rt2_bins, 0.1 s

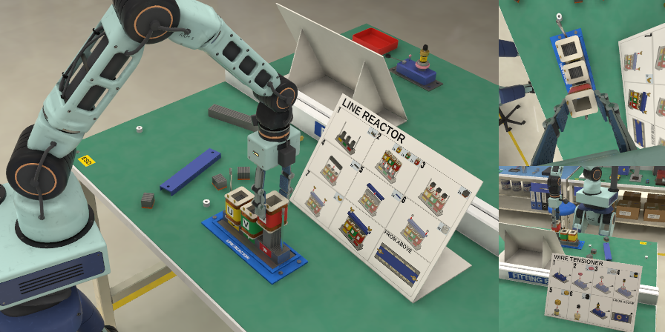R 480 -51 158, 0 -1 -100, 98 22 0, 55. Base. Camera -105 -1092 1165, 36 71 -61, 89 -45 0

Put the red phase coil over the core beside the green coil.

0 128 128 126 128 128 128 178 128 128 128
